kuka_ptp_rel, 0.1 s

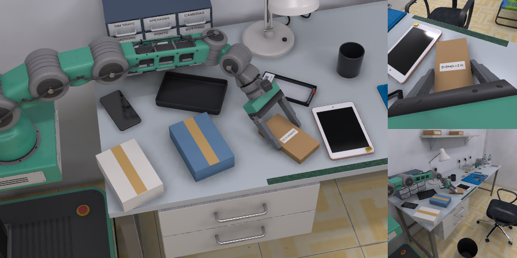R joints -8 72 7 29 46 35 18, 829 -102 21, 45 -53 -72, -77 -64 0, 88. Torso joints 435. Camera 435 -1204 1474, 7 63 -78, 98 -18 -5

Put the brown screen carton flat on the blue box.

PTP_REL {A1 -0.05, A2 0.06, A3 -0.07, A4 -0.02, A5 0.13, A6 -0.01, A7 -0.10}
GRIP(74.2)
